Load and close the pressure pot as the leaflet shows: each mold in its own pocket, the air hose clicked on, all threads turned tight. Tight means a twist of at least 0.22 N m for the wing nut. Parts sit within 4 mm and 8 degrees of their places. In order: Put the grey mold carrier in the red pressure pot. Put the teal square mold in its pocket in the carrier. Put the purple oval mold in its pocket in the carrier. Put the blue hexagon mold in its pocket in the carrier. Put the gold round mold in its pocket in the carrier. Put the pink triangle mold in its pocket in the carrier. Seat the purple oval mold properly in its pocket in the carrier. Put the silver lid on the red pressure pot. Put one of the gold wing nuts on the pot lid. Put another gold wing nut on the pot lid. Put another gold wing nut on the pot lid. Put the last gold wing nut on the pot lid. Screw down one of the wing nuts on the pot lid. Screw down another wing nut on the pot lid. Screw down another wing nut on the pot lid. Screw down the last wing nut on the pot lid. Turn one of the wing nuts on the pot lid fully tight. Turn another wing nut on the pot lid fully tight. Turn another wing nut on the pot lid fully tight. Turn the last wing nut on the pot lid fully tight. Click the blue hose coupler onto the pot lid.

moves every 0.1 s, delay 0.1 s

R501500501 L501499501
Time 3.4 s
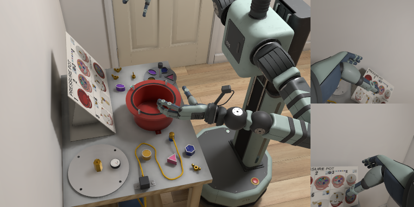C546 R482674554443565450418462544081t513490603i518589604m503590605r489590602e551636624 L518680432438496578578500562081t513510603i518411604m503411605r489410602e635702408

B498505496
B493515488
B488525480
B487526479
B492517486
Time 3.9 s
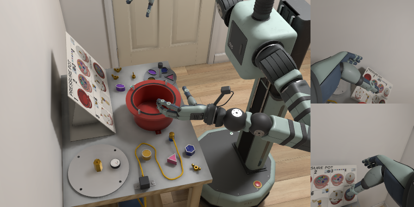C546 R487675554441565452420463547081t513490603i518589604m503590605r489590602e558636621 L518679431441497581581500559081t513510603i518411604m503411605r489410602e635702403

hold
hold
hold
hold
hold
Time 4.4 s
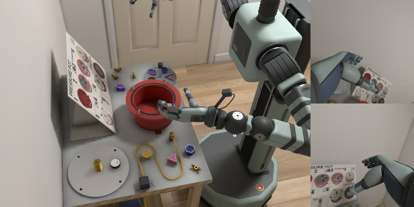C546 R489675554441565453421463549081t513490603i518589604m503590605r489590602e563636620 L518680431442497582582500558081t513510603i518411604m503411605r489410602e635701398

hold
hold
hold
hold
hold
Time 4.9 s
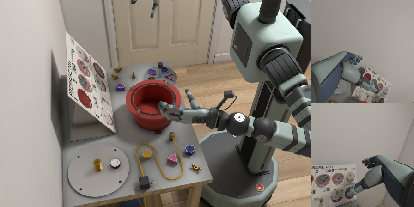C546 R490674552440565453421462548081t513490603i518589604m503590605r489590602e563636619 L519680430442496582582500558081t513510603i518411604m503411605r489410602e635702398

hold
Rr500497501
Ri501500500m501500500r500480499
Ri502500500r501451484
Rm502500500r502450462
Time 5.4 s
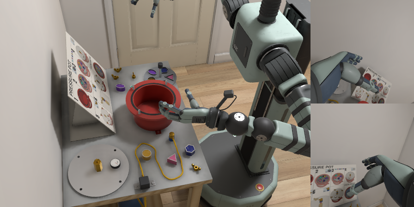C546 R490674553440565453421462548081t513490603i518589604m504590605r489576603e563636619 L519679430442496582582500558081t513510603i518411604m503411605r489410602e635702399

Rr502468458
hold
hold
Rr500500495
R501502501500499498500t500502501i500495501m500498500r500500496 L500501500498499500500
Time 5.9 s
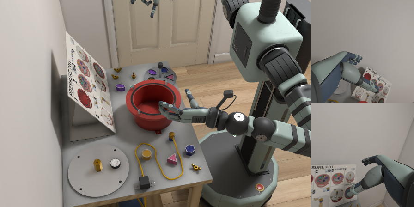C546 R490674553440565453421462548081t513489603i520589604m505590605r491534559e563636619 L519679430442496582582500558081t513510603i518411604m503411605r489410602e635702399

R501509501501496493500t500506501i500491501m500494500e494516512 L496508498492495501500
R501519501501491488500t500509501i500489501m500491500e489532522 L492515495485490501500
R503531502500486482500t500510501i500490500m500489500e487547529 L487522493479485501500
R506539504500483479500t500510500i500490500m500489500e490554530 L485525493475482500500
R511547506499480479500t500511500i500491500m500489500 L486525493472481498500
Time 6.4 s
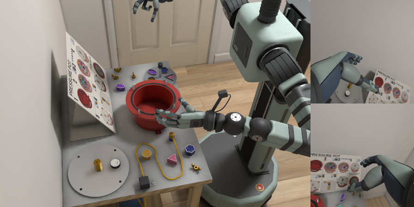C546 R491684552462576447409479535065t513500605i520575605m505579605r491534555e559647627 L514687426430514570571515569081t513510603i518411604m503411605r489410602e635700398

R515552509497480483500t500510500i500496500m500495500 L487524493472481497500
R518554512495482488500t500505500i500497500m500495500 L487525492473481495500
R519555515495485493500t500501500i500499500m500499500 L487525492473481494500
R518555517495488497500t501513498i500492499m500492498r500500499 L486526492474482493500
R517555520496491500500t500501500i500499500m500498500r501500500 L486525492477483492500
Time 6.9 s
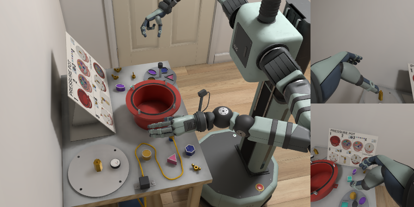C546 R500712558499577437400503505047t513509605i520568606m505570605r491534555e564677640 L506702421415545528549546574081t513510603i518411604m503410605r489410602e625689394

R516555522497494502500r500500501 L488520493483486493500
R516553521498496504500t499495500r500500501 L493513496489491495500
R514549514499497504500 L498506497494496498500
R511542505500498503500
R506531497 L501499499
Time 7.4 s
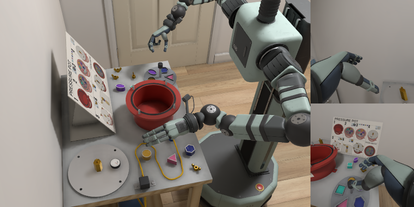C546 R507740567503574433400500496044t512511604i520567606m505568605r492534556e585704643 L502710418418557501542559569081t513510603i518411604m503410605r489410602e606675395

R503520494
R501509496
hold
R501499500
hold
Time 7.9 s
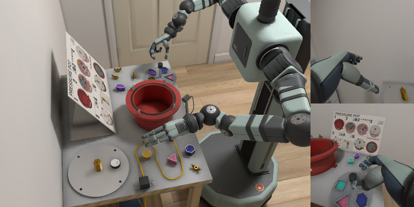C546 R508748565502575433400499495044t512511604i520567606m505568605r492534556e586706642 L501710418418557502542559570081t513510603i518411604m503410605r489410602e605675395

hold
L501500500
R501499500 L502500500
R501498499
L502499500
R501499500
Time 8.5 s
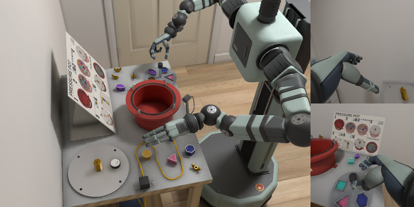C546 R508747565502575433400499495044t512511604i520567606m505568605r492534556e586706642 L502710418418557502542558570081t513510603i518411604m503410605r489410602e606675395

hold
Rt500501501i500499500m500499500
R502505497t500505501i500496500m500496500
R502514493t500505500i500495500m500495500
R502518491t500505500i500495500m500495500
R501516490t500505500i500495500m500495500
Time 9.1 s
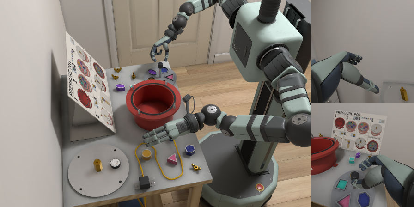C546 R508751563502575434400499495036t513515605i520564606m505564605r492534556e585706642 L502710417418557502542558570081t513510603i518411604m503410605r489410602e606675395

R501510493t500504500i500494500m500495500
Rt500504500i500494500m500495500
Rt500505500i500494500m500495500
Rt500505500i500494500m500495500
Rt500505500i500494500m500495500
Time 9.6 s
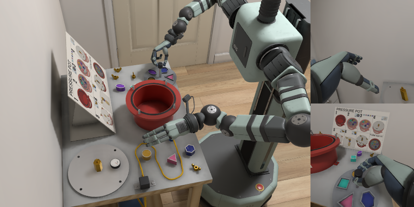C546 R508755561502575434400499495022t513521605i520555606m505556605r492534556e583706642 L502710417418557502542558570081t513510603i518411604m503410605r489410602e606675395

R501500500t500500499i500499500m500495500
Rt500507499i500496499m500497499r500500499
Rt501517495i499492497m500494497r500500498
Rt502526491i498487495m499491495r500500497
Rt503526490i498487495m499489495
Rt503526490i498486495r500500498
Rm500489495r500500498
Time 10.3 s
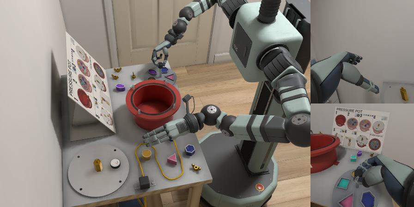C546 R508755561502575434400499495016t513524604i520552605m505553605r492534553e583706642 L502710417418557502542558570081t513510603i518411604m503410605r489410602e606675395

Rr500500498
Rr500500498
R501499500
R501490500r500500498
R500477499
R494461495501501498500
R486449490504504494500r500501498
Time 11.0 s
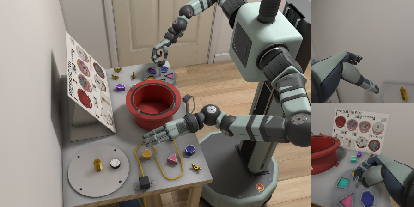C546 R508751561502575433400499496016t512524604i521552606m506553605r492534549e582705642 L502710418418557502542558570081t513510603i518411604m503410605r489410602e606675395

R480444484506506493500
R477446479507508493500
R477449472506509495500
R479451464505510497500r500501499e455416454
R484457456504511500500e461427444
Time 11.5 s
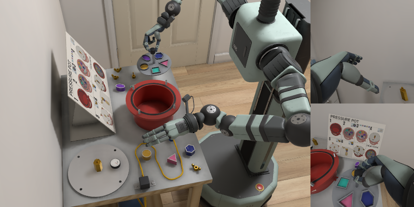C546 R498725552503580441401509507016t512524604i521552605m506553605r492535547e558669636 L502710418418557502542558570081t513510603i518411604m503410605r489410602e606675395

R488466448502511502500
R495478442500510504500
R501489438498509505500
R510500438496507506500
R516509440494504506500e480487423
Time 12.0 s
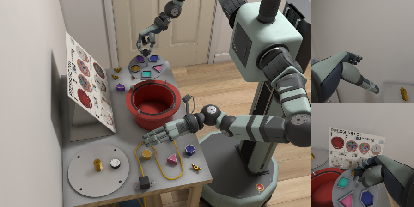C546 R493710524489582443403504525016t512524604i521552605m506553605r492536547e542638602 L502710417418557502542558570081t513510603i518411604m503410605r489410602e606675395

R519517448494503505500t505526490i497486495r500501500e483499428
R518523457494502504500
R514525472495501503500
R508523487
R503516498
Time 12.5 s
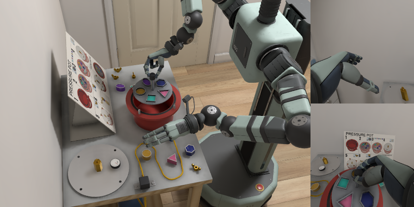C546 R501719498480575436404499529016t513524604i520552606m506553605r492536547e535637566 L502710417418557502542558570081t513510603i518411604m503410605r489410602e606675395

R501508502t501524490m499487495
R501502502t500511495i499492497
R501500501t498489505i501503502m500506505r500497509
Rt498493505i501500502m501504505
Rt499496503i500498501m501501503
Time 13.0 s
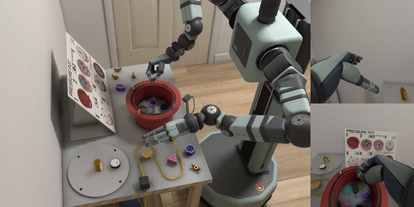C546 R501723497480574436404499529000t514538601i520546604m505543602r492535548e533639563 L502710417418557502542558570081t513510603i518411604m503410605r489410602e606675395

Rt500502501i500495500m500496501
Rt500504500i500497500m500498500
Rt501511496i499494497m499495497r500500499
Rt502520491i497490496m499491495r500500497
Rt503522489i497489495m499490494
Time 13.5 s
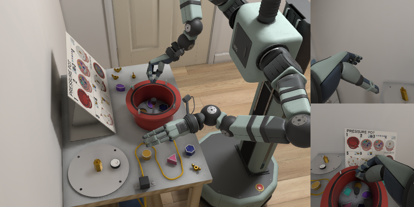C546 R501723497480574436404499529000t513536604i520543605m505544605r492534555e533639563 L502710417418557502542558570081t513510603i518411604m503410605r489410602e606675394

R501504502t502516493i497492497m500493497
R502516504t501501499i499503500m500504500r500500501
R503529507t499480502i501518502m500519502r500500502
R504540509t499471501i502524500m500525501r500500503
R504543510i500520500m500521501
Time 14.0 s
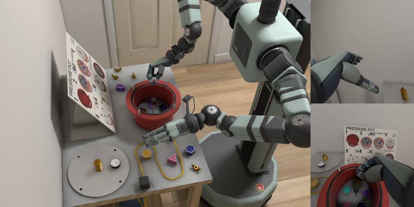C546 R502730499480574436404499529000t513537603i520547606m505547604r492534554e530643560 L502710417418557502542558570081t513510603i518411604m503410605r489410602e606675395

R504535508500500501500t500485500i499512499
R503523506i499504499m500503499
hold
R502502502
R501499501
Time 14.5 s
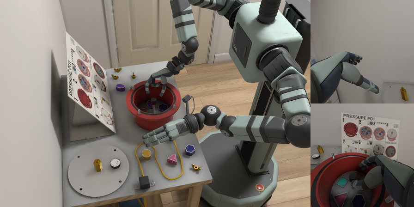C546 R503745502479574436404498529044t512511604i520567605m505568605r492534556e525655555 L502710417418557502542558570081t513510603i518411604m503410605r489410602e606675395

hold
hold
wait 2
R501499502
hold
hold
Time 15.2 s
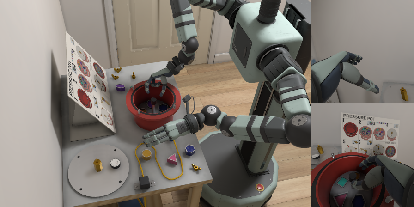C546 R503745502479574436404498529044t512511604i520567605m505568605r492534556e525655555 L502710417418557502542558570081t513510603i518411604m503410605r489410602e606675395

hold
R501507497t500503500i500497500m500498500
R499514492t500505500i500495500m500496500
R498516490t500505500
R498514492t500505500i500495500m500496500
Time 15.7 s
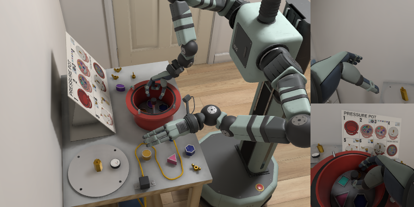C546 R502749499479574436404499529038t512514604i520564605m505565605r492534556e524657553 L502710417418557502542558570081t513510603i518411604m503410605r489410602e606675395

R500508497t500504500i500495500m500496500
Rt500504500m500496500
Rt500504500i500496500m500496500
Rt500504500i500496500m500496501
Rt500504500i500496500m500496501
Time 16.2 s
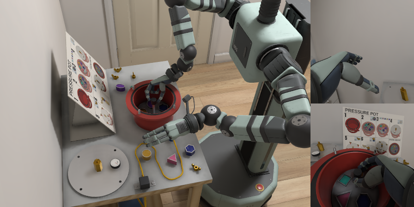C546 R502752498479574436404498529026t512520604i520558605m505559605r492534556e523661551 L502710417418557502542558570081t513510603i518411604m503410605r489410602e606675395

R501500500t500504500i500496500m500496500
Rt500504500i500495500m500495500
Rt500499500i500501500m500495500
R501499501i500501500m500495500
Rt501505499i499496499m500498499
Rt501516496i499491498m500495497r500500498
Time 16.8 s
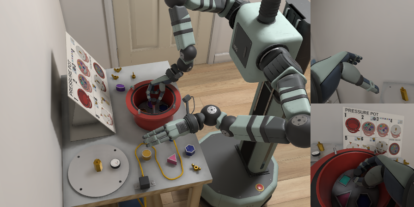C546 R502752498479574436404498529021t512521605i520555605m505552606r492534556e524661551 L502710417418557502542558570081t513510603i518411604m503410605r489410602e606675395

Rt501518495i499491498
Rt502518494i499491497m500494497r500500497
Rt502518494i498490497m500493497
R501499501500499500500r500500498
R500498501500495500500t502517495r500500498
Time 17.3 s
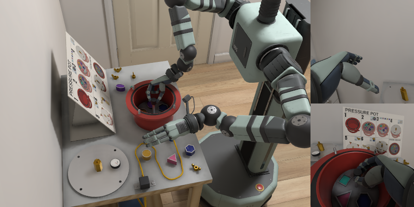C546 R502752498480574436404498529017t512524604i520554605m506553605r492534553e523661551 L502710417418557502542558570081t513510603i518411604m503410605r489410602e606675395

R500497501500490500500r500500498
R499497501500486500500
R499497501499485500500t503520493i498489496m499491496r500500498
R499499500499488500500t503522492i498488496m499490496r500500498
R500500500499491500500t504525491i498486495m499489495
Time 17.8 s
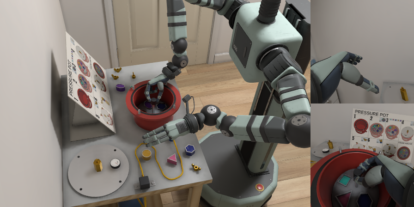C546 R501752498492574433400499510017t512524604i520554605m505553605r492534550e523656560 L502710417418557502542558570081t513510603i518411604m503410605r489410602e606675395

Rr500501498
R501499500500498500500
hold
hold
R500499502500502500500r500501499
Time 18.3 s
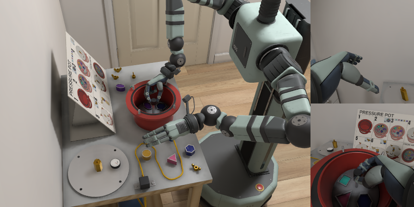C546 R501752497496574433400499504016t512524604i520554605m505553605r492535547e523656562 L502710417418557502542558570081t513510603i518411604m503410605r489410602e606675394

R500498502500503500500
R501499501
R501500501
hold
hold
hold
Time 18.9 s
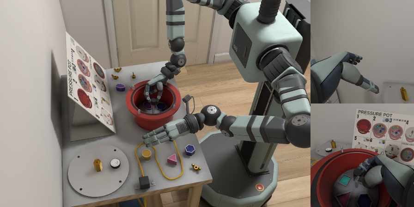C546 R501752497495574433400499506016t512524604i520554605m505553605r492536547e523656562 L502710417418557502542558570081t513510603i518411604m503410605r489410602e606675394

R501499502500501500500
R501498502500502500500
R501499502
hold
hold
Rt503519494i499490497m500492497r500501500
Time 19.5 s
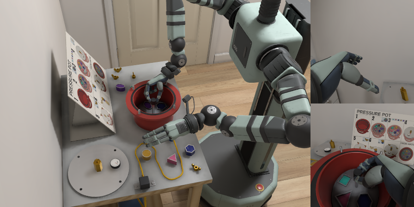C546 R501752498494574433400499508016t512524604i520554605m505553605r492536547e523656561 L502710417418557502542558570081t513510603i518411604m503410605r489410602e606675394

Rt501506498i500496499m500497499r500501500
Rt500499500i500501500m500501500r500499500
Rr500499500
Ri499501500m500501500
Rt500499500m500501500
Rt500497500i500503500m500503500
Rt501494500i500507500m500506500r500499503
Rt501496500i500505500m500506500r500499504
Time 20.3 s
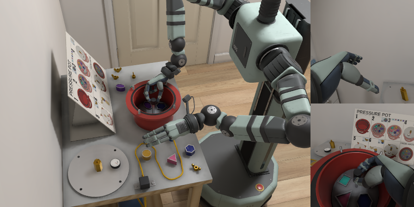C546 R501752498494574433400499508024t512520604i520557606m505556605r492535547e523656561 L502710417418557502542558570081t513510603i518411604m503410605r489410602e606675394

Rr500499505
R501497501t500501500m500501500r500499505
R501488501t500497500i500503500m500503500r500500505
R500476502t500494500i500506500m500507500
R498462505501499500500t500493500i500507500m500508500
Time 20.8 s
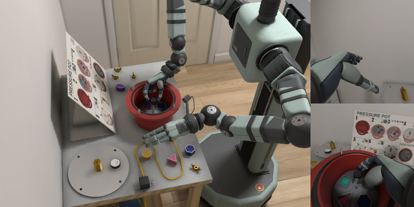C546 R501749498494574433400499508033t512516604i520563606m505562605r492534554e524655562 L502710417418557502542558570081t513510603i518411604m503410605r489410602e606675394

R494455510504497500500m500505500
R485467525511491500500
R476484540518486500500
R470495547521482501500
R470500546522481503500
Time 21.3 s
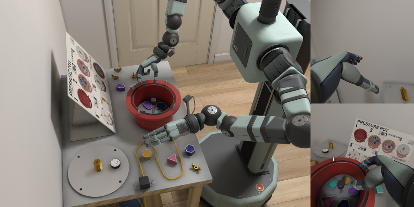C546 R493734510502585448400498494045t512511604i520569606m505568605r492534555e532639575 L502710417418557502542558570081t513510603i518411604m503410605r489410602e606675395

R474510543523481505500
R478521539523482506500
R482534532521483506500
R485544526519485506500
R489547519515488506500
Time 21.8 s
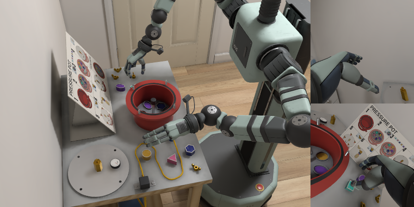C546 R480745531504599486408498461045t512511604i520569606m505568605r492534555e532641580 L502710417418557502542558570081t513510603i518411604m503410605r489410602e606675394

R493543514510492505500
R497533508505496503500
R500523504502498501500
R501511501
hold
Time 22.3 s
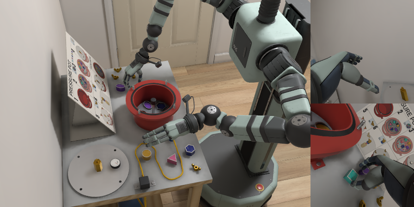C546 R477763536499600499413499451045t512511604i520569606m505568605r492534555e524653574 L502710417418557502542558570081t513510603i518411604m503410605r489410602e606675394

hold
hold
R501508501500501501500t500505500i500497500m500496500
R501516502t500506500i500495500m500495500
R501519501t500506500m500495500
R501516501t500505500i500494500m500495500
